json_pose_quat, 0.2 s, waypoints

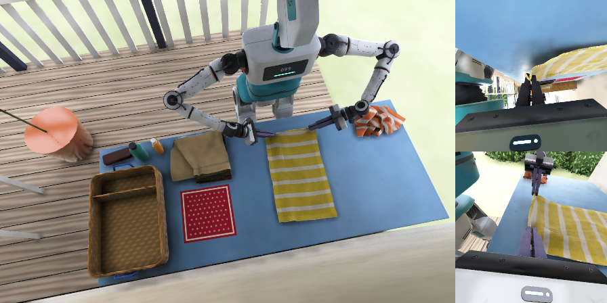R 316 -79 62, 5 85 -52, 100 -5 0, 4. L 328 146 63, -4 -85 -52, 100 -5 0, 4. Base. Camera 850 -400 1296, -37 6 -93, 22 98 -3
{"right": {"position": [0.316, -0.079, 0.062], "rotation": [0.336, -0.632, -0.601, -0.355], "gripper": 0.004}, "left": {"position": [0.328, 0.146, 0.063], "rotation": [0.337, 0.631, 0.602, -0.353], "gripper": 0.004}, "base": [0.000, 0.000, 0.000]}

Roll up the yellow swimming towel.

{"right": {"position": [0.311, -0.079, 0.056], "rotation": [0.335, -0.632, -0.603, -0.353], "gripper": 0.000}, "left": {"position": [0.322, 0.148, 0.057], "rotation": [0.333, 0.633, 0.604, -0.351], "gripper": 0.000}}
